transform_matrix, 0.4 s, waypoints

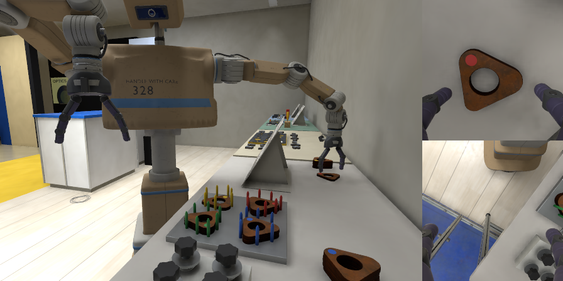R 375 -163 267, 0 0 -100, 0 100 0, 126, tips 0 -74 146, 0 74 147. L 72 745 44, 0 0 -100, -13 99 0, 100, tips 0 59 147, 0 -58 146. Base. Camera 984 -7 352, -96 21 -17, 21 98 0
right matrix: -1.000 0.000 -0.003 0.375 0.000 1.000 -0.002 -0.163 0.002 -0.002 -1.000 0.267; gripper: 0.126; thumb: 0.000 -0.074 0.146; index: 0.000 0.074 0.147
left matrix: -0.992 -0.125 -0.002 0.072 -0.125 0.992 0.000 0.745 0.002 0.000 -1.000 0.044; gripper: 0.100; thumb: 0.000 0.059 0.147; index: 0.000 -0.058 0.146
base: 0.000 0.000 0.000

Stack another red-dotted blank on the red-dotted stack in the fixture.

right matrix: -1.000 0.000 -0.001 0.375 0.000 1.000 -0.001 -0.162 0.001 -0.001 -1.000 0.267
left matrix: -0.993 -0.119 -0.004 0.074 -0.119 0.993 0.001 0.744 0.004 0.001 -1.000 0.044; thumb: 0.000 0.058 0.146
base: 0.000 0.000 -0.001
